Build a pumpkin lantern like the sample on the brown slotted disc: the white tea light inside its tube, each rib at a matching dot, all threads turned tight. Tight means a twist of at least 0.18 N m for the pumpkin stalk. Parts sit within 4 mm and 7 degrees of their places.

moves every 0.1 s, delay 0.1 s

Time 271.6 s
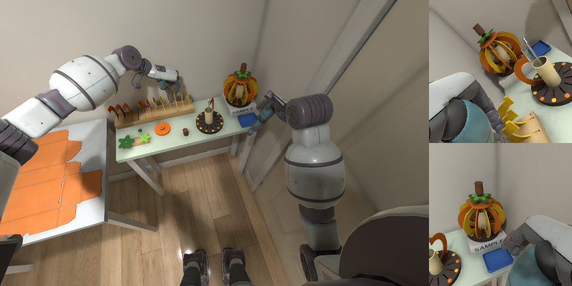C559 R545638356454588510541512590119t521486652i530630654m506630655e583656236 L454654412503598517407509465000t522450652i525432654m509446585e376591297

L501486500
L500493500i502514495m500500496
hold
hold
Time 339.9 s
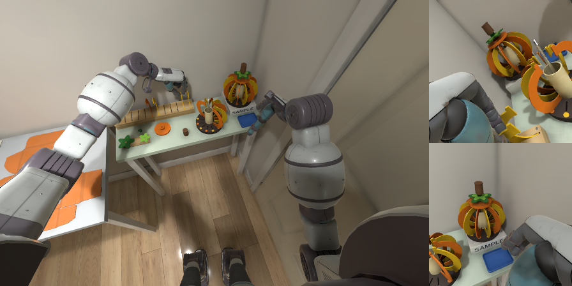C559 R545638356454588510541512590119t521486652i530630654m506630655e583656236 L462658414509598519411517457000t521454654i524429655m509446593e393616291

Lt500497499i500503499m500500499
Lt501492497i502509497m500500497
Lt502486494i503515493m500501496
Lt502483493i503517493m500501496
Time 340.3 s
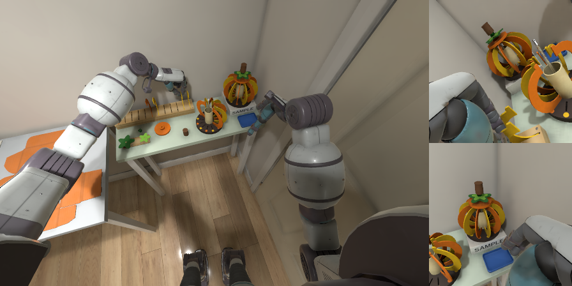C559 R545638356454588510541512590119t521486652i530630654m506630655e583656236 L462658414509598519411517457000t521451653i525432655m509446591e393616291

L500495500t502483494m500500496
L500488500m500500496
L500481500m500500496
L500479500m500500496
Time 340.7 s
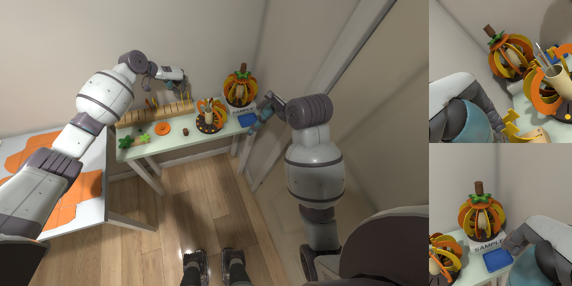C559 R545638356454588510541512590119t521486652i530630654m506630655e583656236 L462655414509598519411517457000t521450653i525433654m509446586e393616291

L500483500
L500488500m500500496
L500495500
hold
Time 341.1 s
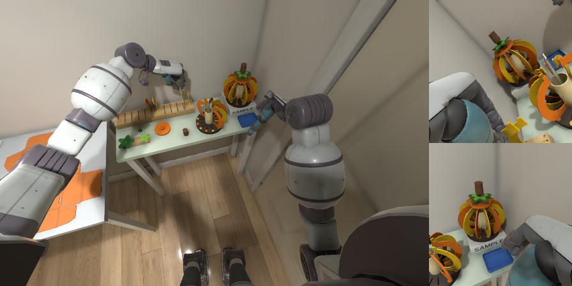C559 R545638356454588510541512590119t521486652i530630654m506630655e583656236 L462648414509598519411517457000t521450653i525433654m509446582e391614292

Lm500499498
hold
L501500499500499500500
L503500495500494500500m500498499
L505499490499488499500
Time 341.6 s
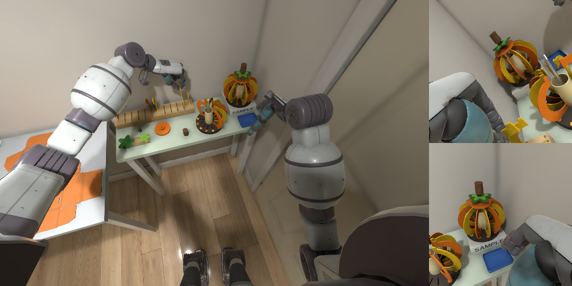C559 R545638356454588510541512590119t521486652i530630654m506630655e583656236 L462648414509598519412517455000t521450653i525433654m509445579e391613292

L509499484499481499500
L512499481499475500500
L516501479499472500500
L518500481499472499500
